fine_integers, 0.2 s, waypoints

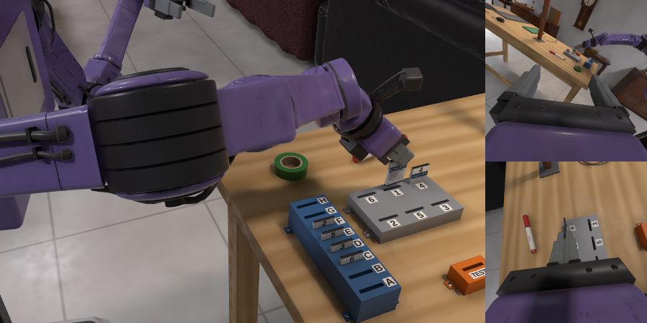R 690 -87 96, 70 19 -68, 21 -98 -6, 3. L 410 437 166, 61 -79 -7, -76 -61 22, 94. Camera 330 -683 547, 14 80 -58, 99 -17 1
68974,-8662,9637,-27515,-2589,-11773,332,40972,43691,16590,17695,-6337,14808,9400

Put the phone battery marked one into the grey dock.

68936,-8652,9382,-27521,-2591,-11776,32,40946,43724,16586,17704,-6315,14827,9400
